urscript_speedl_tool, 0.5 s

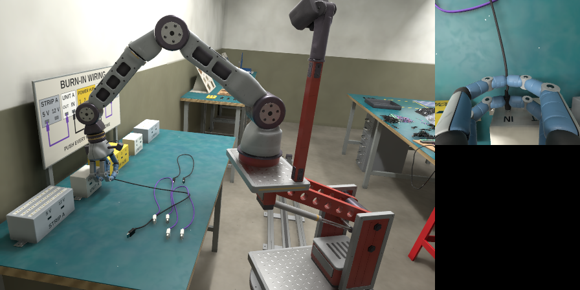R -361 528 1030, 20 98 -3, -16 1 -99, 0, tips 18 -7 132, 18 6 133, -18 9 129, -18 -11 130. Base. Camera 570, 2 34 94, 100 -6 0

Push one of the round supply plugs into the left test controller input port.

speedl(in_tool([-0.005, 0.000, -0.002, 0.00, 0.00, 0.00]), a=5)
rq_move(255)
set_thumb([0.000, 0.000, 0.000])
set_index([0.000, 0.000, 0.000])
set_middle([0.000, 0.000, 0.000])
set_ring([0.000, 0.000, 0.000])
set_base([0.000, 0.000, 0.000])
